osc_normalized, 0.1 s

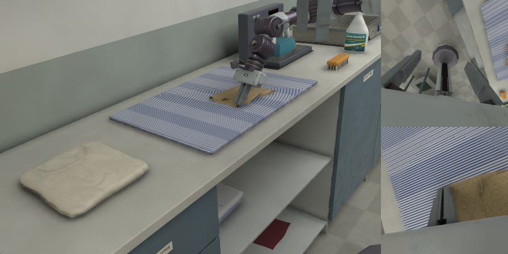R 584 -309 896, 47 33 -82, 59 -81 1, 2. L 503 150 1250, 0 0 -100, 0 -100 0, 104. Camera 791 920 1423, -2 -90 -43, -99 7 -8

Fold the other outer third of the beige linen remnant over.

[0.000, -0.038, 0.045, 0.000, 0.000, 0.000, 0.90, 0.000, 0.000, 0.000, 0.000, 0.000, 0.000, -1.00]
